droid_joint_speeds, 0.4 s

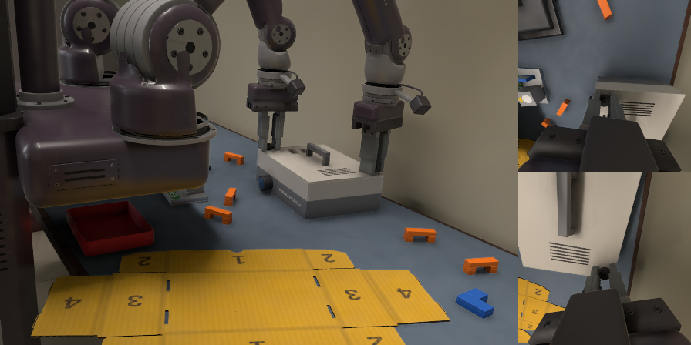R joints -11 35 21 86 0 38 -96, 493 -108 86, 0 0 -100, 96 28 0, 20. L joints -18 18 31 105 0 26 95, 384 86 86, 0 0 -100, 98 -21 0, 18. Torso joints 579. Base. Camera -152 -794 360, 48 82 -31, 87 -49 6

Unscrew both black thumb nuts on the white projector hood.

[-0.01, -0.01, 0.01, 0.00, -0.03, 0.00, -2.08, 1.00, 0.00, -0.01, 0.00, 0.01, 0.00, 0.00, 2.10, 1.00, 0.000, 0.000, 0.000, 0.000]
